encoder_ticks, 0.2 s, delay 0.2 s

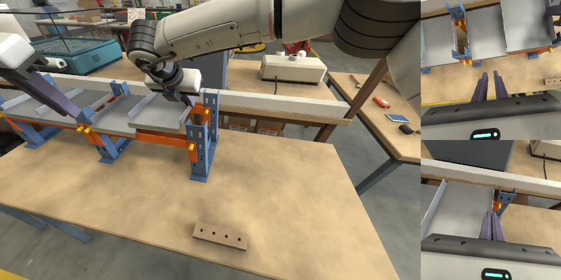R joints 122 -5 -120 72 -90 73 94, 622 -1 256, 60 -22 -76, -34 -94 1, 2. L joints 124 57 -99 99 -78 89 23, 512 285 317, 33 -8 -94, -33 -94 -3, 18. Torso joints 326. Base. Head -7 43. Camera 153 -10 520, 72 -9 -68, -12 -99 0
3433,1988,687,2865,1024,2880,3118,2,3453,2697,923,3174,1157,3056,2306,18,326,0,0,2048,1967,2538

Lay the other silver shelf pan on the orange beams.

3450,2023,668,2937,1010,2843,3170,0,3454,2698,923,3174,1157,3057,2306,18,326,0,0,2048,1968,2538
